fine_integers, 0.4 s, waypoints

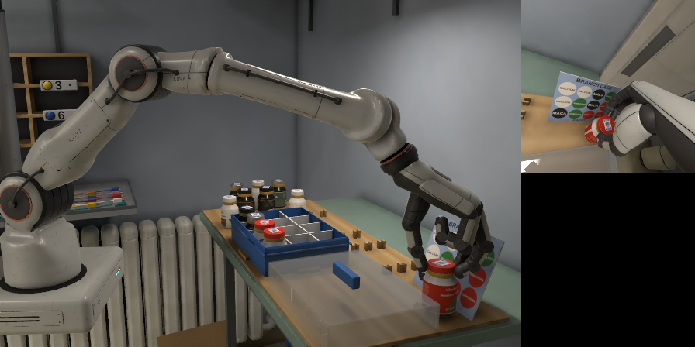R 835 -192 106, 0 0 -100, 97 -23 0, 39, tips 21 36 176, 34 95 178, 8 96 178, -14 57 86, -30 57 78. Base. Camera 492 -1003 446, 3 98 -21, 100 -3 -1
83524,-19191,10597,24652,19447,-8,3881,2123,3582,17638,3385,9537,17826,842,9649,17781,-1399,5735,8588,-2984,5694,7766,0,0,0

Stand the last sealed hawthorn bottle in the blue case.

82857,-18461,18576,24499,19643,20,2404,2256,5439,17230,3265,8600,17615,810,8706,17490,-1392,5853,8082,-3003,5827,7387,-8,-1,-1
